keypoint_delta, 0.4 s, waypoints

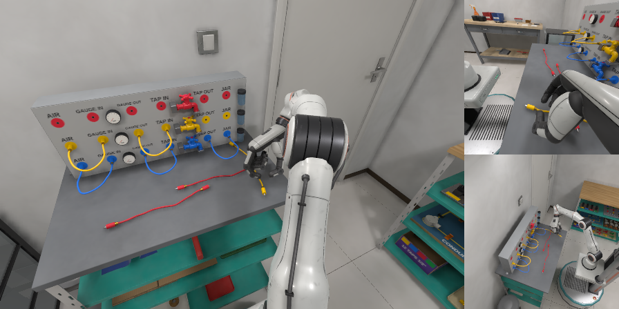R 117 551 554, 5 87 -49, -100 1 -10, 11, tips 24 43 154, 25 90 157, 9 62 105, -14 57 93, -30 56 84. Base. Head -23 38. Camera 586, 0 62 78, 100 0 0

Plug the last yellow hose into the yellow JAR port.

R494520469503502503494502503t500500500i500500500m499501500r500501500l501500500 B500500500
